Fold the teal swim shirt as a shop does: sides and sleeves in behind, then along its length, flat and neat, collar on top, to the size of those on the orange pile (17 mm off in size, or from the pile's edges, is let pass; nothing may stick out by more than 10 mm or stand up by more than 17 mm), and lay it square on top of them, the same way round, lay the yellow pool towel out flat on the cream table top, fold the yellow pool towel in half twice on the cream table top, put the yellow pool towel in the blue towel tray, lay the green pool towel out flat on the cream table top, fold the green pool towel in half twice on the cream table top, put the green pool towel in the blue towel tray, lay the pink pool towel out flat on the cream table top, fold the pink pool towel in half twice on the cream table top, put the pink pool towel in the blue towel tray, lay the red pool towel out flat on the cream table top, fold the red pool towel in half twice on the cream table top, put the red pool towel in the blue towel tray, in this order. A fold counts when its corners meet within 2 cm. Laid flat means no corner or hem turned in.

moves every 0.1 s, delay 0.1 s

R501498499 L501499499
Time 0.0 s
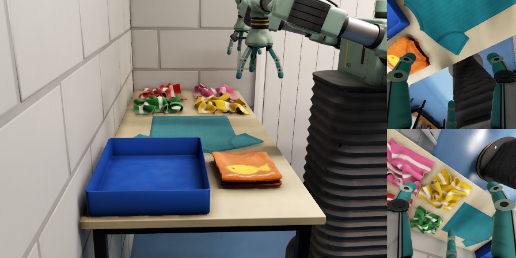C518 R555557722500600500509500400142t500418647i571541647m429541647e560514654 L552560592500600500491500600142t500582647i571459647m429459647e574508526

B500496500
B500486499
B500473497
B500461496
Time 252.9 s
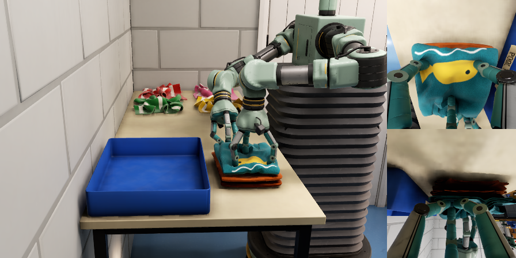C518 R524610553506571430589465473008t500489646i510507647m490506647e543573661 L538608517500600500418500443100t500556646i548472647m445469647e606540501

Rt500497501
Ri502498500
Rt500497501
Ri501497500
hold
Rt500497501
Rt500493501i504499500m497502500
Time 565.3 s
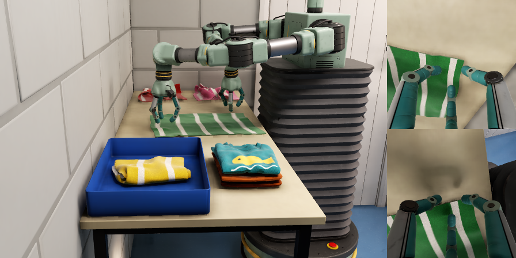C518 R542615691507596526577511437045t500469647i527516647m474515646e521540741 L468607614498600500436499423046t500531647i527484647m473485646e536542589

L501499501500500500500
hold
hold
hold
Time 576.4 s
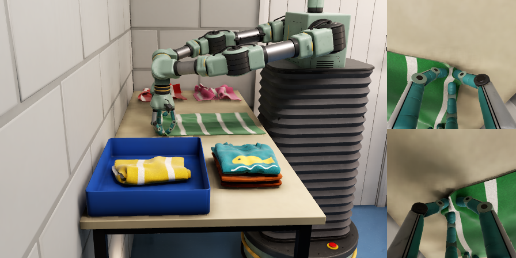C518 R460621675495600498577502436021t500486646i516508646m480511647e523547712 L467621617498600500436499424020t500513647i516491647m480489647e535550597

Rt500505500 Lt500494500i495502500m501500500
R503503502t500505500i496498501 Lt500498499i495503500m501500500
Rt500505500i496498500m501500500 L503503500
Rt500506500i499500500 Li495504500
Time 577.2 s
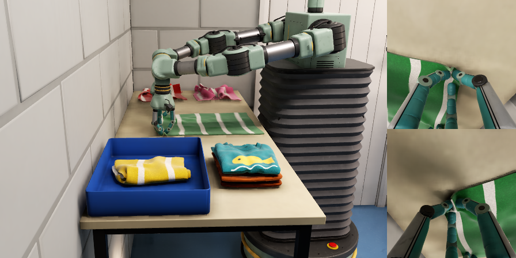C518 R461621675496600498577502436010t500495647i512509646m484510646e523547712 L467621617498600500436499424014t500511647i508494647m479488647e535550597

Ri462476463m534479469 Lt500469477i466521466m537521471
Rt500531475i462476464 Lt500468475i464524462m532519472
Ri462476465m533480470 Lm523515479
Li468524465m522515480
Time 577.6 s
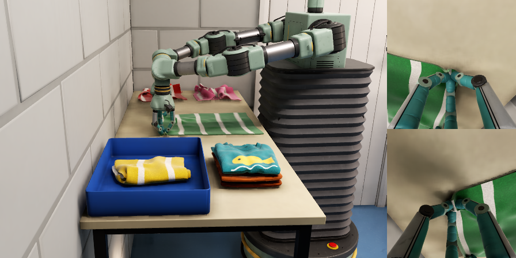C518 R461621675496600498577502436007t500496646i511509645m487509644e523547712 L467622617499600500435499424000t500507645i503493644m495495639e535550597

Lm523515479
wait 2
Lt500470477
L502500500t500473480i472521470m522513482
L502497500t500490491i488511487m509505494
L502494500t500513500i512497500m489494504
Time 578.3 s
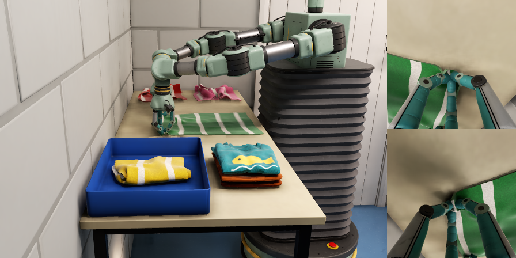C518 R461621675496600498577502436007t500496646i511509645m487509644e523547712 L467622617499600500435499424000t500503643i500493644m493499639e535550597

L502489500t500526503i526492503m481486507
L502486500t500527504i525489504m481486508
L502483500499500499500t500516502i518493503m487491504
L502484500t500505500
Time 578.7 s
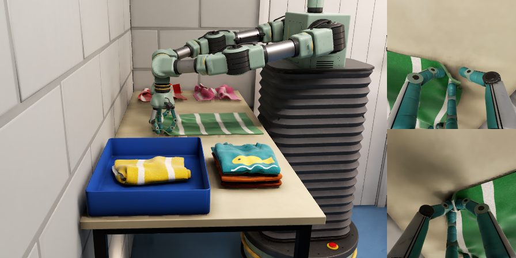C518 R461621675496600498577502436007t500496646i511509645m487509644e522547712 L467619617499600500436499424039t500529646i522486646m477488646e535549596

L502486501
L502489501t500499500
hold
hold
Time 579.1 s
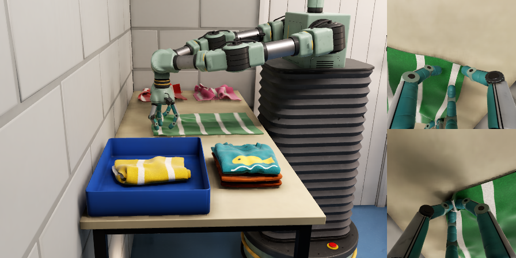C518 R461621675496600498577502436007t500496646i511509645m487509644e522547712 L467615617500600499436499424045t500531646i527485646m474485646e535546596

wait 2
L499501504500499501500
L496504507
L495508509500500502500
L496511508500500502500
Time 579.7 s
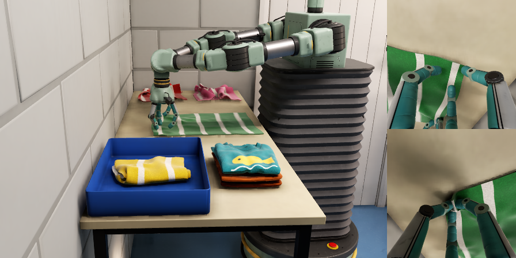C518 R461621675496600498577502436007t500496646i511508645m487509644e522547712 L467615618499600499436499423045t500530646i527485646m474485646e534546597

L498512505
L500512503
L501509501
hold
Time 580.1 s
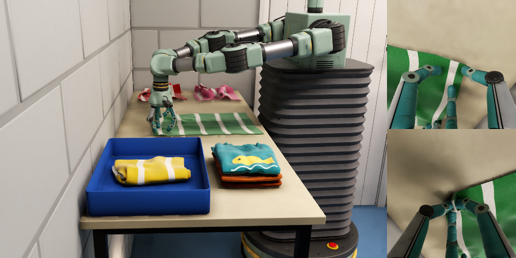C518 R461621675496600498577502436007t500496646i511508645m487509644e522547712 L465619620498600499436498423045t500530646i527485646m474485646e534549601

hold
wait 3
L502500501
L502502501
L502503501
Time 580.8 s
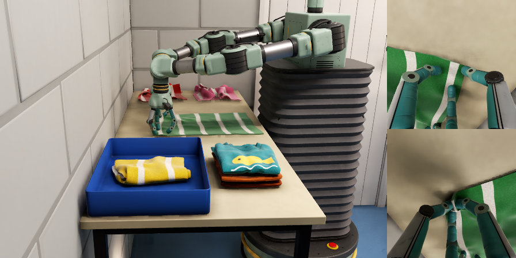C518 R461621675496600498577502436007t500496646i511508645m488509644e522547712 L465621620497600499436498423045t500530646i527485646m474485646e534550601

L502504500
L502505500
L502504500i499500501
Lm499499501
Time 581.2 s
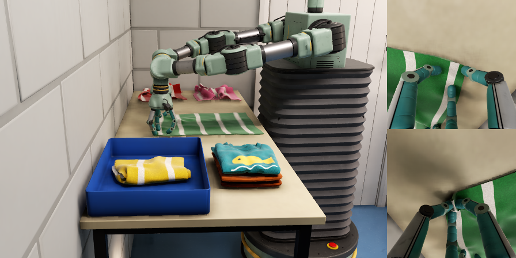C518 R461621675496600498577502436007t500496646i511508645m488509644e523547712 L465621620497600499436498423045t500530646i527485646m474485646e534550602

Lt500498500i498501500m502501500
Lt500494498i493504498m507504498
Lt500490497i488506496m512507496
L502503500t500493498i492504498m509505497
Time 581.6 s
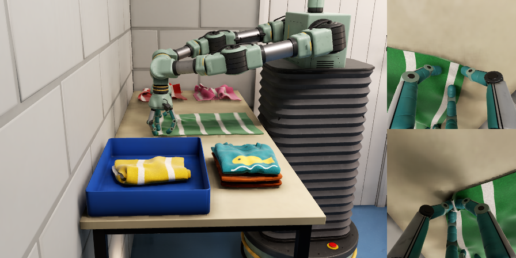C518 R461621675495600498577502436007t500496646i511508645m488509644e523547712 L465621620498600499436498423042t500529646i526486645m475486646e534550602

Lt500498500i497501500m504502499
Li501499502m500500501
Lt500502501i502499502m499499501
Lt500500501i501499501m500500501
Lt500490497i489506496m512507495
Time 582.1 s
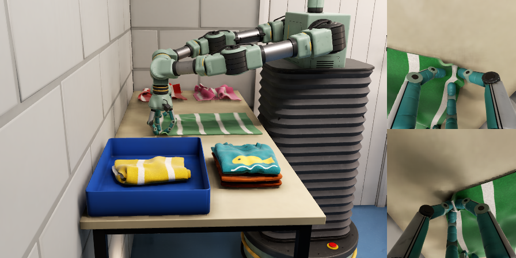C518 R461621675496600498577502436007t500496646i511508645m488509644e523547712 L465622620497600499436498423028t500523645i519489644m481489644e534550602

L503503500t500478490i476514485m526515484
Lt500471482i466520474m535520472
L503502500t500476485i473516478m527516477
L503501500t500479487i477514481m525514480
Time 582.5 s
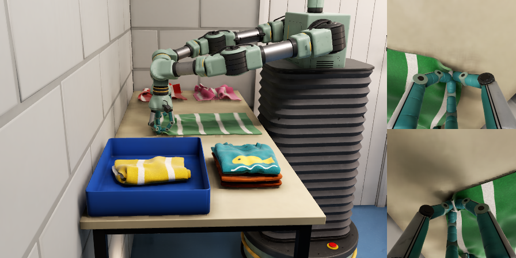C518 R460621675496600498577502436007t500495646i511508645m488509644e523547712 L465623620497600499436498423002t500511641i507496638m493496639e534551602

hold
L502502500t500478486i476514480
L502503500t500477485i475515479m526515478
Lt500476485
Lm527516477
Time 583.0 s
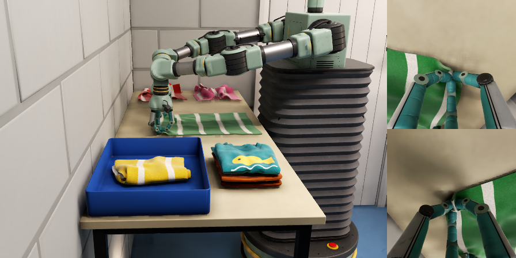C518 R461621675495600498577502436007t500495646i511508645m488509644e523547712 L465623620497600499436498423002t500511642i507496640m493496640e534551602

Rm532479471 Lt500476484i474516478m527516476
L503504501i474516476
L504503501t500476483m528517475
hold
L504503501
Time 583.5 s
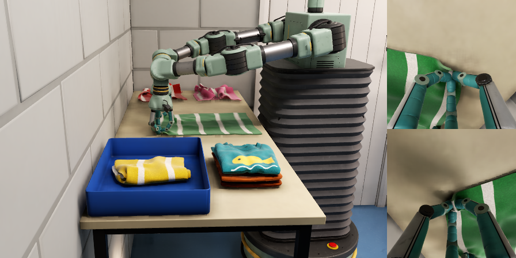C518 R461621675495600498577502436006t500495646i511508645m488509644e523547712 L465622620497600499436497423002t500510643i507495641m494496641e534551603

L504504502i473516476
Lt500475483
L504503502
hold
L504504501m528517474
hold
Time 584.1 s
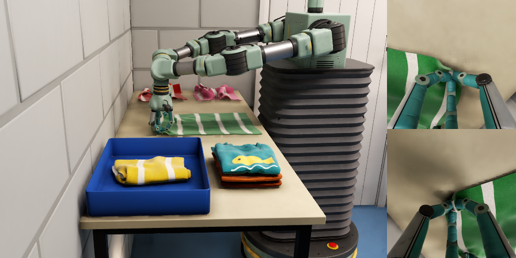C518 R461621675495600498577502436006t500495646i511508645m488509644e523547712 L465622620497600499436497423002t500511643i506496641m494496641e534551602

hold
L504503501
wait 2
R503501502 L504501501
R504498501 L505498502
R505495501 L506495502
R505492501 L506491503
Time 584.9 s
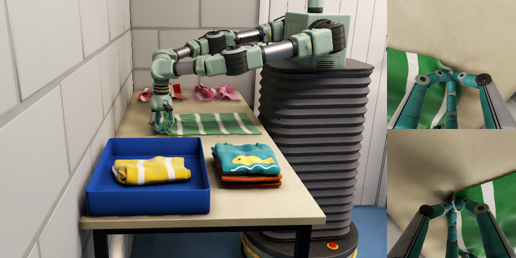C518 R461621675496600498577502436006t500495646i511508645m488509644e522547712 L465622620497600499436497423001t500511643i506496641m494496641e534551601

R505489501 L506487503i473516475
R506487500 L506485502
R506488500 L505485502t500474482
R505490500 L505488502
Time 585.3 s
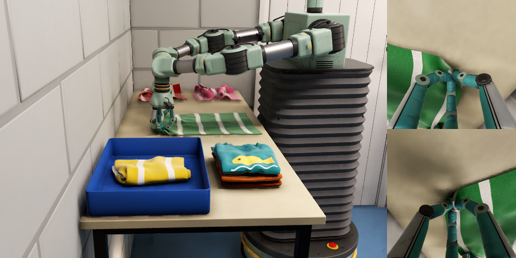C518 R461619675496600498577502436006t500495646i511508645m488509644e522545715 L466620621497600499436498423001t500511643i506496641m494496642e534549598

hold
hold
L502497500m529517473
hold
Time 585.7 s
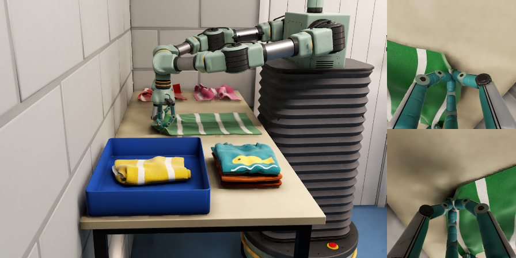C518 R462617675496600498577502436006t500495646i511508645m488509644e521543716 L467617621497600499436498423001t500511643i506496641m494496642e535548597

hold
hold
R503498501
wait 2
R504496501 L504496501
R506493502 L506493501
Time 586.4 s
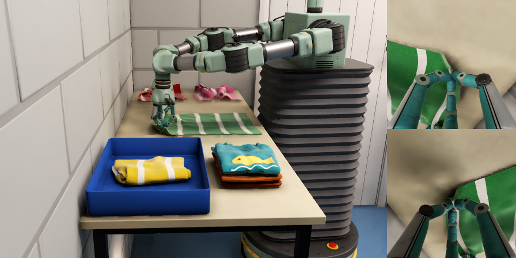C518 R462617674496600498577502436006t500495646i511508645m489509644e521543716 L467617621497600499436498423001t500511643i506496641m494496642e535547597

R508490502500501499500 L508490501
R510488502 L510488502500500499500
R511486502 L511486502
R512485503501500499500 L512485502501500499500
